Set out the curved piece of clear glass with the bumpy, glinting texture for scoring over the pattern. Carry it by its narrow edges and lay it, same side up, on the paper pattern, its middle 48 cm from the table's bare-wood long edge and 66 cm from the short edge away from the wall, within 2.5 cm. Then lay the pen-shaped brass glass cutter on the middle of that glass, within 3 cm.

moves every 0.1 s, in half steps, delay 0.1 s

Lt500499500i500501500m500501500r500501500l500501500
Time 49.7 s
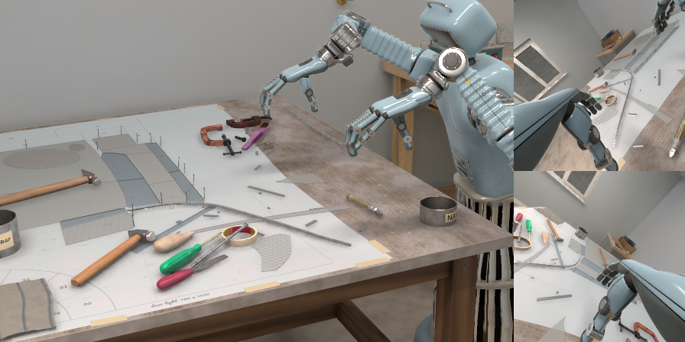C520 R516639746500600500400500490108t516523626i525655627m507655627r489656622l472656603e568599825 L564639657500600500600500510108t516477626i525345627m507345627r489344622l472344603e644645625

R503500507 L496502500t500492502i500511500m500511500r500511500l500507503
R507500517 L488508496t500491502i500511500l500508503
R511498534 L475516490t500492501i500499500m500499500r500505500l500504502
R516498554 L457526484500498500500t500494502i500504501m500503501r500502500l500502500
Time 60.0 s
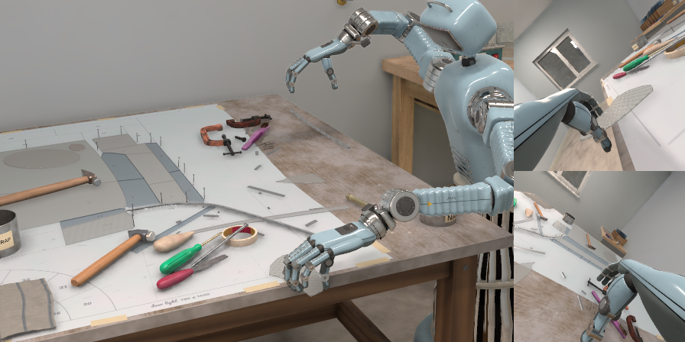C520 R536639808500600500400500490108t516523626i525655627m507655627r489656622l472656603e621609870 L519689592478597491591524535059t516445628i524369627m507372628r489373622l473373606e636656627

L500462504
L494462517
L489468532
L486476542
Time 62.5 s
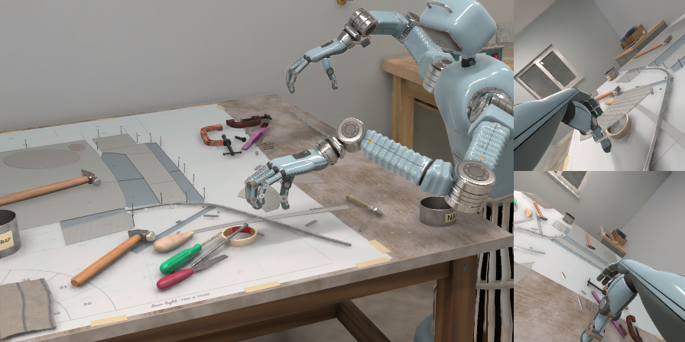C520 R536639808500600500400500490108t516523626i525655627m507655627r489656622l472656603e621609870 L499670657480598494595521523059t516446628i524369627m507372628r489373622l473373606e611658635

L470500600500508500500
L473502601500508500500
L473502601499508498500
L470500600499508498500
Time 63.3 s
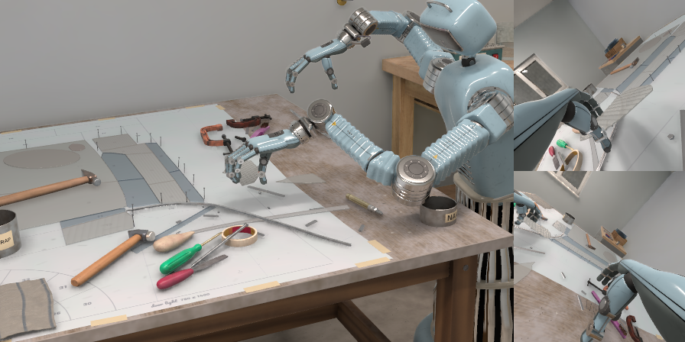C520 R536639808500600500400500490108t516523626i525655627m507655627r489656622l472656603e621609870 L487671702482598495598518512059t516446628i524369627m507372628r489373622l473373606e584662657

L470502600499508498500
L472504599501506497500
L475508591501504497500
L476516582499504496500e470486565
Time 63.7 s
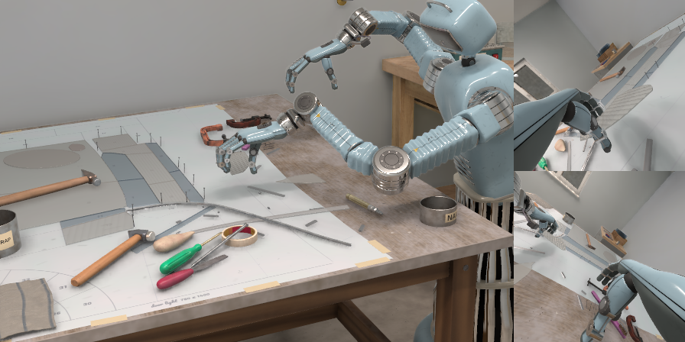C520 R536639808500600500400500490108t516523626i525655627m507655627r489656622l472656603e621609870 L480672724485599496599516507059t516446628i524369627m507372628r489373622l473373606e574661674

L477524573498504494500
L479530568497502493500
L483534560499500492500
L485536551499500492500
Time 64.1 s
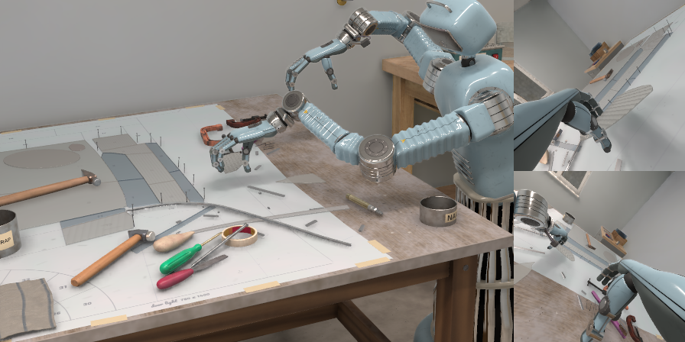C520 R536639808500600500400500490108t516523626i525655627m507655627r489656622l472656603e621609870 L475678741490599493599510505059t516446628i524369627m507372628r489373622l473373606e568658689

L487532533498500494500
L492526518
L497522510500500500500
L500520504
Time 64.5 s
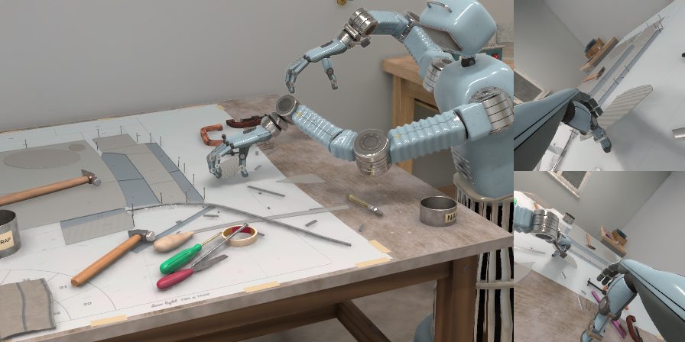C520 R536639808500600500400500490108t516523626i525655627m507655627r489656622l472656603e621609870 L473684747494599492600506505059t516446628i524369627m507372628r489373622l473373606e566658699

L501518502
L502514499
L501508497
hold
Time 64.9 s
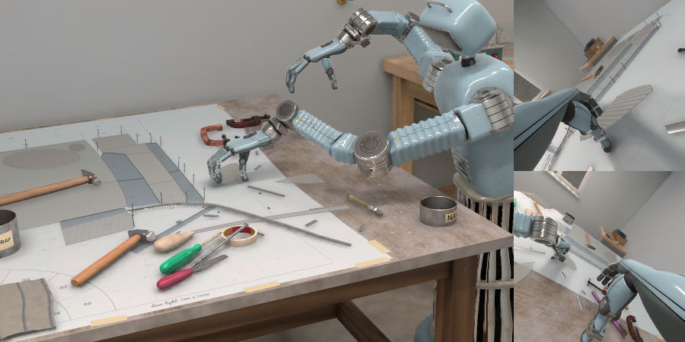C520 R536639808500600500400500490108t516523626i525655627m507655627r489656622l472656603e621609870 L473688748494599492600506504059t516446628i524369627m507371628r489373622l473373606e567660700

hold
R500504489t500505500i500494500m500494500r500494500l500497503 L499502498499498498500t501493500i500508500m500504499
R500510477500498500500t500509502i500488500m500488500r500488500l500491503 Lt500498500i500503500m500501500r500501500
R495520455500494500500t500511501i500488500m500488500r500488500 L499502498500500500500t500501500i500499500m500499500r500499500l500499500
R493530436500494500500t500510500i500488500m500488500r500488500l500488500 L502500499t500503500i500497500m500497500r500496500l500496500
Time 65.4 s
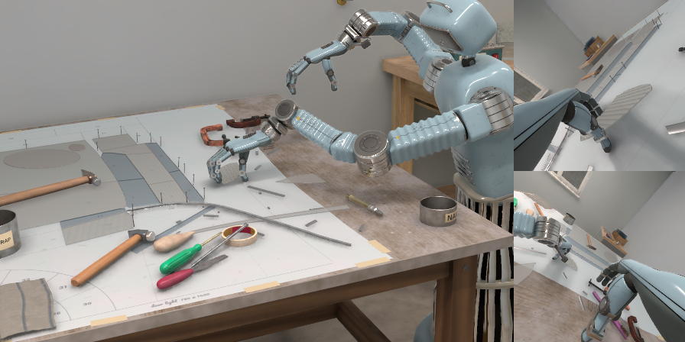C520 R536640806500600500401500489106t516527627i525649628m506649627r489650622l472652606e619609869 L473688748495600492600505505060t516446628i524369627m507371627r489373622l473373606e567659701

R490538420500492500500t500513500i500488500m500488500r500488500l500489499 L502492499t500505500i500495500m500495500r500495500l500494500
R491540409500490500500t500509500i500488500m500488500r500488500l500489499e417492468 L502478499t500510500i500494500m500494500r500493500l500493500
R493542404500490500500i500488500m500488500r500488500l500489500e411492457 L501458497t500511499l500495500
R494542402499490503500t500505498i500488500m500488500r500488500l500488500e410496449 L502442495t500506499i500501500m500499500r500497500l500495500
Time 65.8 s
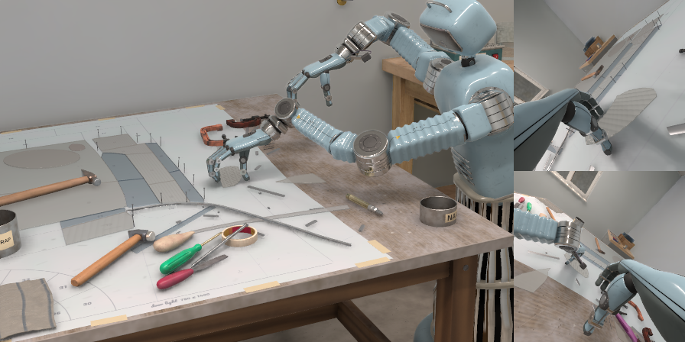C520 R534649789501600500401501483078t516539629i525633627m506634627r489634622l472636606e604608864 L473686748495600492600505505070t516451628i525363627m507366628r489367622l472368606e567658701

R497542403499490503500t500507500i500488500m500488500r500488500l500488500 L509440486i500504500l500496500
R501540403500490500500t500512500i500490500m500489500r500490500l500490500 L520446475t500499500
R507538401500490500500t500512500i500495500m500495500r500495500l500495500 L536460454502500499500
R513534401500490500500t500512499i500497500m500497500r500497500l500497500e425508422 L549472432e515508421
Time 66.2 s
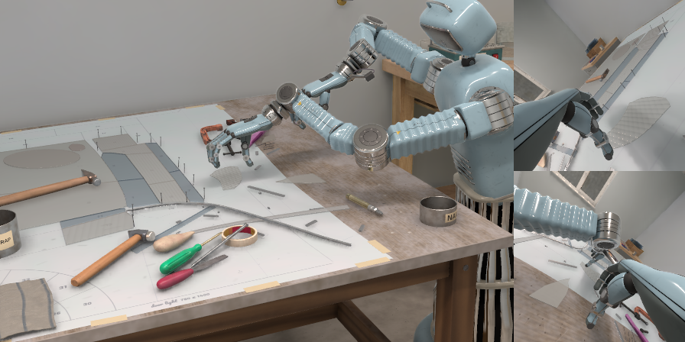C520 R533658767500600500403500476055t516548628i525619627m506619627r489620622l472622606e583608851 L475674745495600492600506505076t516457628i524365627m507365628r489364622l472362606e566654697

R519530400498490501500t500501500l500499500e433506415 L557482420502498499500
R526524402498490501500t500505500i500494499m500497499e441506409 L560486417501498497500
R533522403500490500500t500502500i500499500m500499500 L560490417
R540518405500488500500t500509500i500496500m500498500 L560490417503500497500
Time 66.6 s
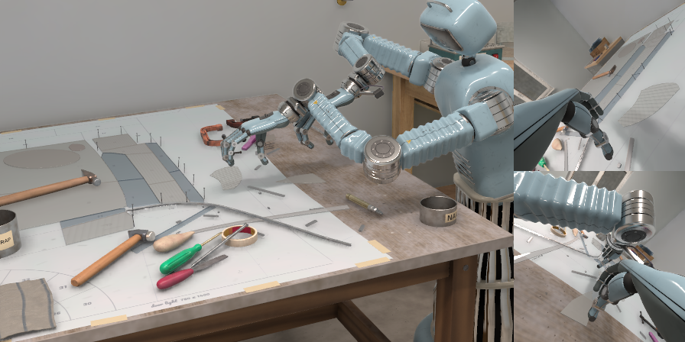C520 R536665745500600500405500469042t516557628i525615627m506615627r489617622l472619606e567610833 L487669728494600493600506506075t516457628i524365627m507365628r489364622l472362606e570657679

R550510408500488500500t500503500i500503501m500501501 L562488416503498497500
R556506412500490500500t500502500i500499500m501500500 L562488416
R559506413498490501500t500499499i500503500m500502500 L560490417500498496500
R558506411498490501500m500501500 L560490417
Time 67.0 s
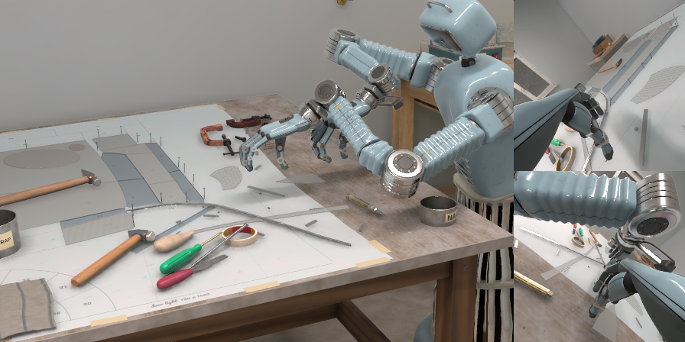C520 R547668724500600501408500461036t516563628i525614628m506615627r489617622l472619606e559610811 L500667710495600495600505507075t516457628i524365627m507365628r489364622l472362606e580660662

R556510412500490500500 L562490416501500497500e564494428
R552518413500490500500 L562488416503500497500
R541526422500492500500 L560488417
R527530436498492501500 L560490417501498497500
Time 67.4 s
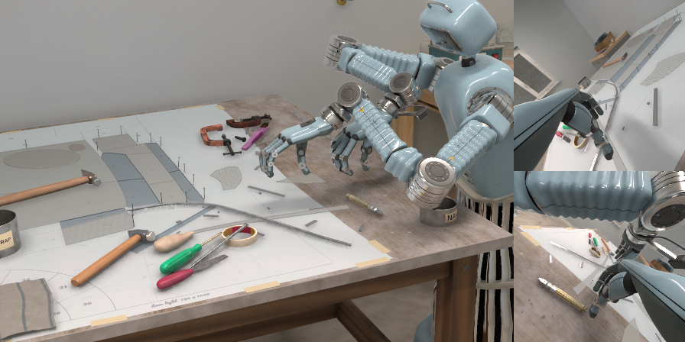C520 R559671704500600501411500455036t516563627i525616627m506616627r489617622l472619606e557611788 L513664692497600496600504507075t516457628i524365627m507365628r489364622l472362606e594659646

R515526456 L560488417501498497500
R508518476 L560488417501498497500
R503508490500498500500 L560488417501498497500
L561488419
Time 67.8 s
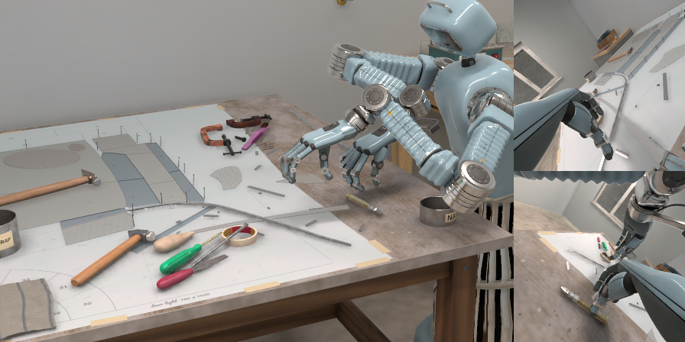C520 R563676693499600500412500452036t516563627i525616627m506616627r489617622l472619606e559615776 L526662673498600497600503508075t516457628i524365627m507365628r489364622l472362606e612657634

R501500502 L561488419501498497500
L560488417
L560490417501498497500
L559490419
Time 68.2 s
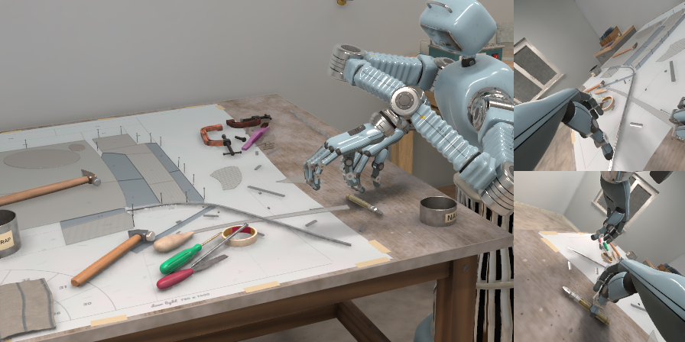C520 R563677693499600500413500451036t516563627i525616627m506616627r489617622l472619606e559615776 L539659655498600498600502509075t516457628i524365627m507365628r489364622l472362606e631658628

L553490426501498497500
L545492438
L531496458
L518498476
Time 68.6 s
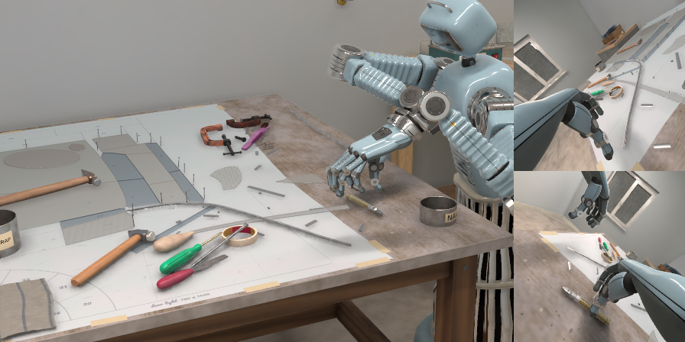C520 R563677693499600500413500451036t516563627i525616627m506616627r489617622l472619606e559615776 L551657639499600500600501510075t516457628i524365627m507365628r489364622l472362606e642662628

L508498488
hold
hold
hold
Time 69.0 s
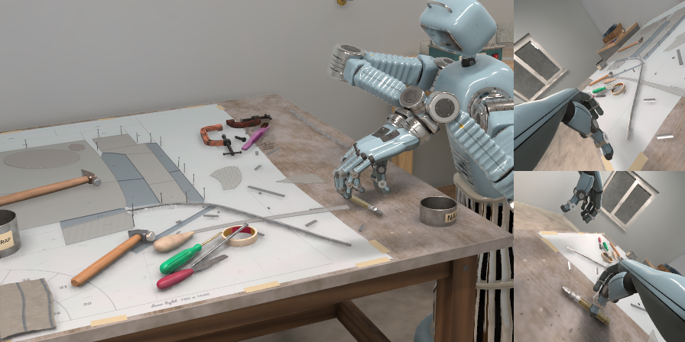C520 R563677693499600500413500451036t516563627i525616627m506616627r489617622l472619606e559615776 L553657635500600500600500510075t516457628i524365627m507365628r489364622l472362606e644663628

R495506498 L500498500502500499500
R492516495
R489526494499500498500
R491530493
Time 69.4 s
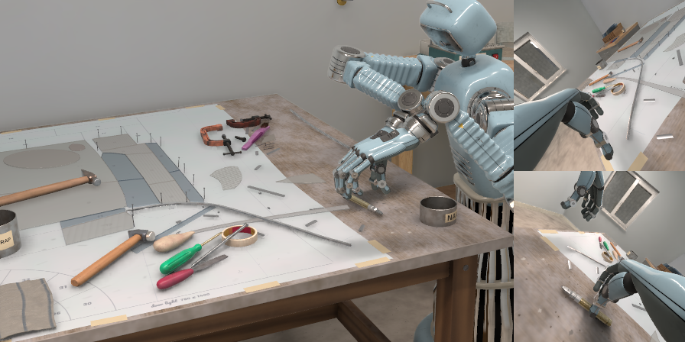C520 R561679692500600500413500451036t516563627i525616627m506616627r489617622l472619606e558617776 L553657635500600500600500510075t516457628i524365627m507365628r489364622l472362606e643663628

R494530496
R498530501t500501500r500496500l500497500
R500524500t500503500i500498500m500499500
R501518502i500496500m500497500r500497500l500497500
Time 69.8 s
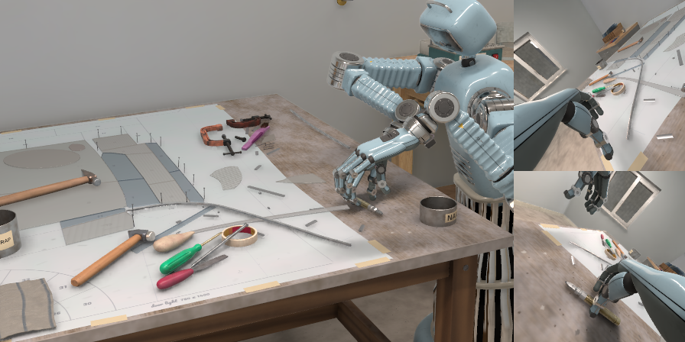C520 R560686692500600500413500451036t516563627i525616627m506616627r489615622l472618606e558621775 L553657635500600500600500510075t516457628i524365627m507365628r489364622l472362606e643663628

R501510502t500503500i500498500m500499500
Rt500501500i500498500m500497500
Rt500502500i500499500m500499500
Rt500502501i500495500m500495500r500495500l500495500
Rt500507499i500495500m500495500
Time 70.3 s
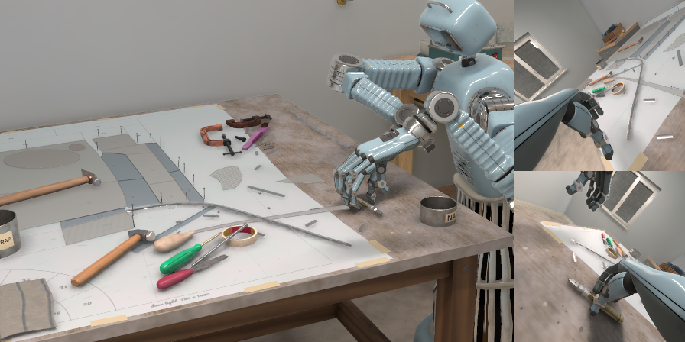C520 R560688692500600500413500451030t516566627i525613627m506613627r489613622l472616606e557623775 L553657635500600500600500510075t516457628i524365627m507365628r489364622l472362606e643663628

Ri500495500m500495500r500495500l500495500
Rt500505499i500495500m500495500r500495500l500495500
Ri500495500m500495500r500495500l500495500
Ri500495500m500495500r500495500l500495500
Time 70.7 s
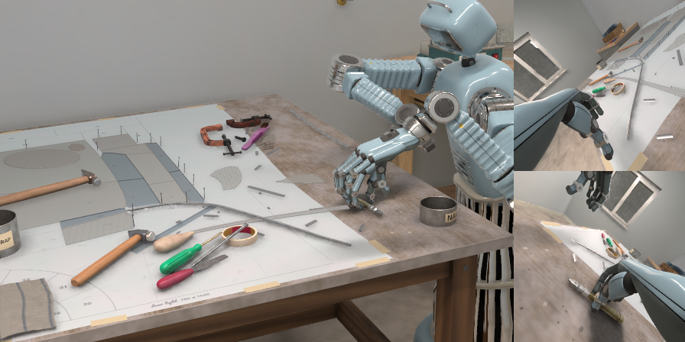C520 R560688692500600500413500451018t517573626i525607627m506607627r489607622l472610606e557623775 L553657635500600500600500510075t516457628i524365627m507365628r489364622l472362606e643663628

Rt499499501i500499500m500495500r500495500l500495500
Rt500497501i500499500m500500499r500495500l500495500
Rt500501499i500498499m500500499
Rt500506498i499496498m500500499
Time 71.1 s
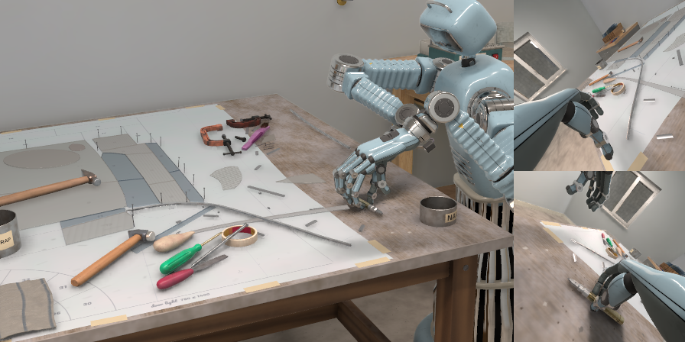C520 R560688692500600500413500451015t516572628i525604628m506603628r489601623l472603606e557623775 L553657635500600500600500510075t516457628i524365627m507365628r489364622l472362606e643663628

Ri499495499m500498500
Rt500506499i499493499m500495500r500498499l501498500
Rt501507496l501497500
Rt501508496i500493499m500496499l500497500
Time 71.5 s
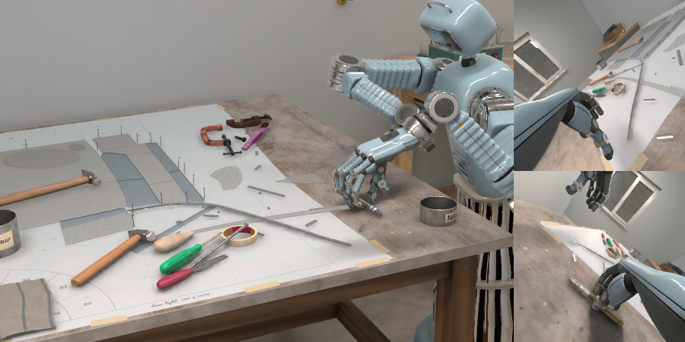C520 R560688692500600500413500451012t516573627i524602627m506602627r489600622l472601606e557623775 L553657635500600500600500510075t516457628i524365627m507365628r489364622l472362606e643663628

Rt501509496m500496499r500499500l500497500
R500498500i499493499
R500488500
R500478500
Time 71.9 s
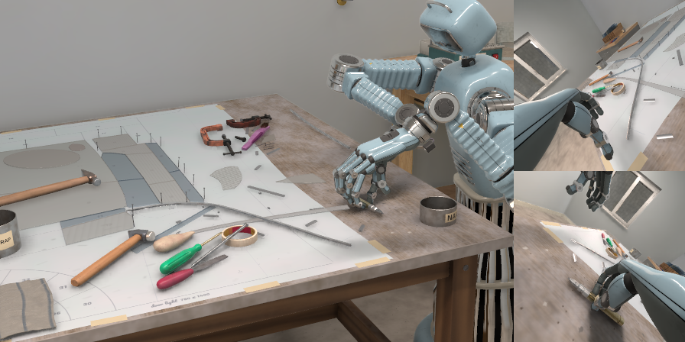C520 R560688692500600500413500451011t516573626i525601627m507601627r489599622l472598606e557623775 L553657635500600500600500510075t516457628i524365627m507365628r489364622l472362606e643663628

R499464503
R494454507
R482454514
R473460519
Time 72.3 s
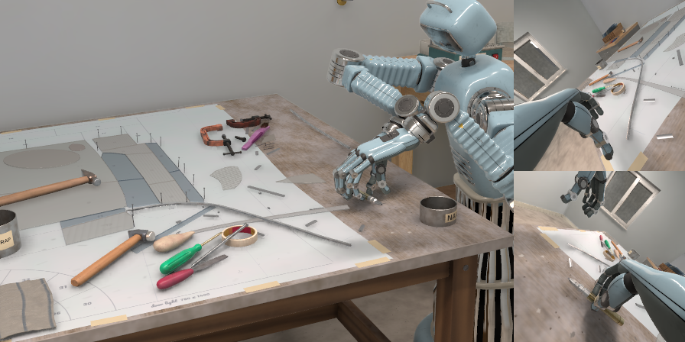C520 R559681692500600500413500451011t516573626i525601627m507601627r489599622l472597606e558618777 L553657635500600500600500510075t516457628i524365627m507365628r489364622l472362606e643663628

R475470518
R482482515
R490492508
hold
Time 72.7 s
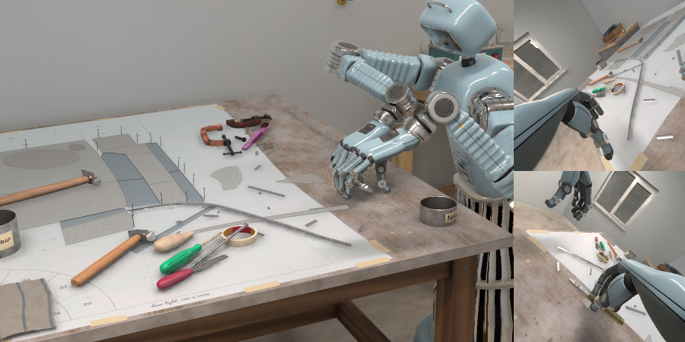C520 R554674696500600500413500451011t516573626i525601627m507601627r489599622l472597606e557614783 L553657635500600500600500510075t516457628i524365627m507365628r489364622l472362606e643663628

hold
hold
R492498507500502500500
R481498516500504500500
